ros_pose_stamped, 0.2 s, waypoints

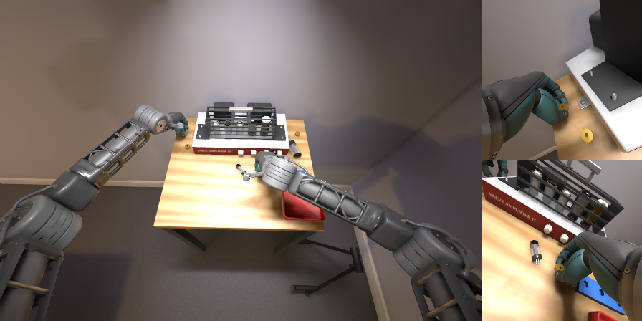R 559 -62 15, 0 10 -99, 100 -2 0, 11, tips 16 34 124, 24 61 125, 6 58 125, -10 43 56. L 737 248 15, 0 -10 -100, -100 1 0, 10, tips 15 -35 123, 24 -60 125, 6 -61 125, -10 -43 55. Head 1 59. Camera 228 1 650, 51 1 -86, 2 -100 0
right_pose: {position: {x: 0.5591, y: -0.0619, z: 0.0150}, orientation: {x: -0.713, y: -0.700, z: -0.036, w: 0.037}}
right_gripper: {position: 0.0107}
right_thumb: {thumb_x: 0.0155, thumb_y: 0.0340, thumb_z: 0.1238}
right_index: {index_x: 0.0236, index_y: 0.0610, index_z: 0.1251}
right_middle: {middle_x: 0.0058, middle_y: 0.0584, middle_z: 0.1246}
right_ring: {ring_x: -0.0100, ring_y: 0.0429, ring_z: 0.0558}
left_pose: {position: {x: 0.7369, y: 0.2481, z: 0.0154}, orientation: {x: 0.703, y: -0.709, z: 0.035, w: 0.036}}
left_gripper: {position: 0.0103}
left_thumb: {thumb_x: 0.0145, thumb_y: -0.0353, thumb_z: 0.1234}
left_index: {index_x: 0.0236, index_y: -0.0603, index_z: 0.1249}
left_middle: {middle_x: 0.0062, middle_y: -0.0608, middle_z: 0.1246}
left_ring: {ring_x: -0.0099, ring_y: -0.0428, ring_z: 0.0554}
head: {pan: 0.016, tilt: 1.031}

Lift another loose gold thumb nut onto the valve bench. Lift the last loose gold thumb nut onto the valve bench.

right_pose: {position: {x: 0.5592, y: -0.0622, z: 0.0147}, orientation: {x: -0.713, y: -0.700, z: -0.036, w: 0.037}}
right_gripper: {position: 0.0097}
right_thumb: {thumb_x: 0.0155, thumb_y: 0.0330, thumb_z: 0.1238}
right_index: {index_x: 0.0236, index_y: 0.0620, index_z: 0.1251}
right_middle: {middle_x: 0.0058, middle_y: 0.0594, middle_z: 0.1246}
right_ring: {ring_x: -0.0100, ring_y: 0.0420, ring_z: 0.0564}
left_pose: {position: {x: 0.7367, y: 0.2481, z: 0.0153}, orientation: {x: 0.703, y: -0.709, z: 0.035, w: 0.036}}
left_gripper: {position: 0.0000}
left_thumb: {thumb_x: 0.0145, thumb_y: -0.0343, thumb_z: 0.1234}
left_index: {index_x: 0.0236, index_y: -0.0613, index_z: 0.1249}
left_middle: {middle_x: 0.0062, middle_y: -0.0618, middle_z: 0.1246}
left_ring: {ring_x: -0.0099, ring_y: -0.0429, ring_z: 0.0553}
head: {pan: 0.014, tilt: 1.029}
